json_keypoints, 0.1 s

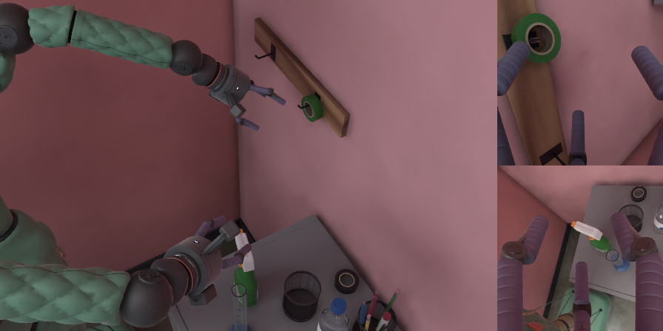R 502 -306 1333, 69 46 -56, 61 -79 10, 64. L 753 32 1254, 69 -30 -65, -72 -36 -59, 95. Camera 337 -768 2156, 26 57 -78, 91 -42 -1
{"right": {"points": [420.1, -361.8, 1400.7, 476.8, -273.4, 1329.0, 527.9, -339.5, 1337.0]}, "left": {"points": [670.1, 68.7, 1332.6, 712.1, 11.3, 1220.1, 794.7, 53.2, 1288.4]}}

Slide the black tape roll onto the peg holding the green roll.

{"right": {"points": [481.1, -334.1, 1376.4, 545.1, -270.9, 1289.6, 584.9, -325.6, 1307.2]}, "left": {"points": [633.9, 124.2, 1336.5, 675.1, 66.8, 1223.7, 758.2, 108.6, 1291.6]}}
